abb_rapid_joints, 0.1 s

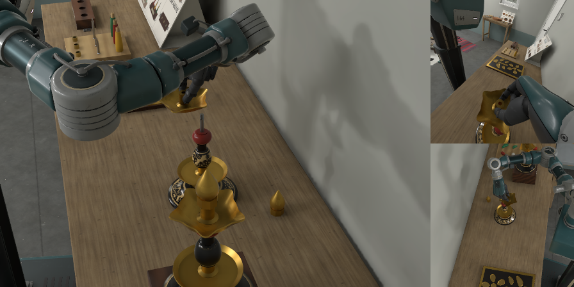R joints 78 54 -76 91 127 -97 -56, 432 -176 257, -38 -7 -92, -25 97 2, 6, tips 15 32 124, 15 61 126, 7 45 63, -10 43 56, -22 42 51. Torso joints 724. Base. Camera 402 -1246 888, 7 81 -58, 100 -8 0
MoveAbsJ [78.3,53.8,-75.7,91.2,126.9,-96.7,-55.9], vmax, fine, tool0;
g_MoveTo 5.8;
Set_thumb [15.3,32.0,124.1];
Set_index [15.4,60.7,125.6];
Set_middle [7.0,44.8,63.1];
Set_ring [-10.5,42.6,55.8];
Set_little [-21.9,41.6,50.7];
Set_torso [723.8];
Set_base [0.0,0.0,0.0];

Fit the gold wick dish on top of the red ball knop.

MoveAbsJ [78.7,50.4,-75.4,83.5,125.8,-99.6,-59.1], vmax, fine, tool0;
g_MoveTo 0.0;
Set_thumb [17.3,49.5,118.3];
Set_index [18.8,42.9,118.8];
Set_middle [6.9,44.9,63.1];
Set_ring [-10.7,42.9,55.4];
Set_little [-21.4,41.5,50.8];
